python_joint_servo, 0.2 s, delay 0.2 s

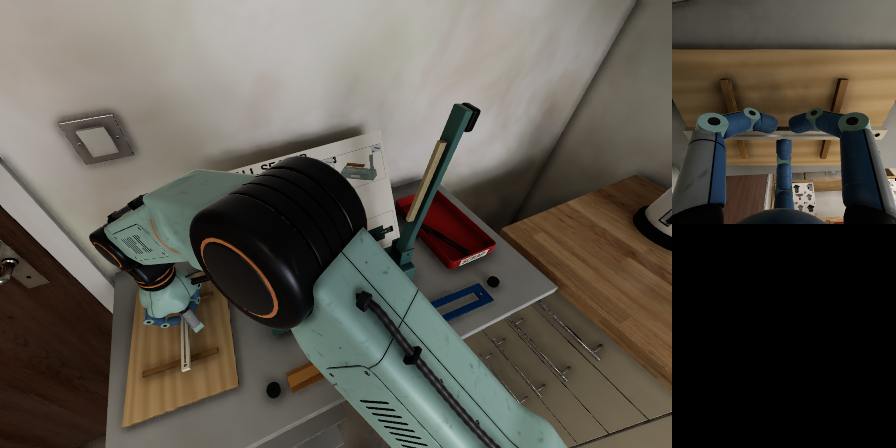R joints -41 40 79 -6 55 -109, 436 387 44, 0 0 -100, -89 46 0, 17, tips 0 -17 131, 14 7 131, -15 9 132. Torso joints 281. Base. Camera 50 186 635, 67 -21 -71, -30 -96 0
arm.servo_j([-0.714, 0.701, 1.375, -0.105, 0.968, -1.899])
arm.gripper.move(0.017)
arm.move_thumb(0.000, -0.017, 0.131)
arm.move_index(0.014, 0.007, 0.131)
arm.move_middle(-0.015, 0.009, 0.132)
torso.move(0.281)
base.move(0.000, 0.000, 0.000)

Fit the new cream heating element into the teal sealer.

arm.servo_j([-0.718, 0.662, 1.404, -0.105, 0.978, -1.867])
arm.gripper.move(0.003)
arm.move_thumb(0.000, -0.015, 0.130)
arm.move_index(0.011, 0.008, 0.131)
arm.move_middle(-0.011, 0.006, 0.130)
